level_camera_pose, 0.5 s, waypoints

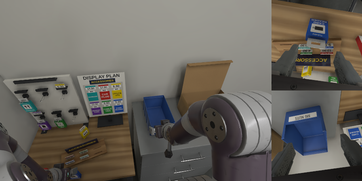R 126 602 368, -9 79 60, -99 0 -14, 94. L -351 771 221, -4 91 41, -100 0 -10, 74. Base. Camera 1651, 0 68 73, 100 0 0
R531650342491579560401500486094 L412693305496591541400500490074 B500500500

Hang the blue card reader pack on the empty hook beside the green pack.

R531651342 L413693302496591540401500490074
